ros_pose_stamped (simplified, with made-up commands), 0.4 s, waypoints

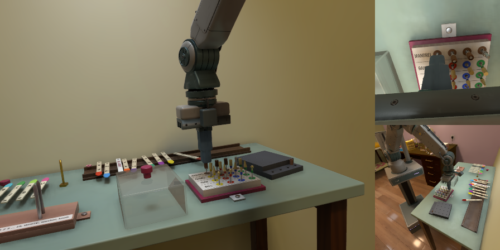R 566 238 61, 2 0 -100, 42 -91 0, 0. Camera -25 176 232, 97 16 -16, 15 -99 -8
pose: {position: {x: 0.5662, y: 0.2385, z: 0.0613}, orientation: {x: 0.977, y: 0.213, z: 0.008, w: 0.000}}
gripper: {position: 0.0000}

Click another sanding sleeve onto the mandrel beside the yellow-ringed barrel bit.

pose: {position: {x: 0.5642, y: 0.2377, z: 0.0511}, orientation: {x: 0.977, y: 0.214, z: 0.001, w: 0.001}}
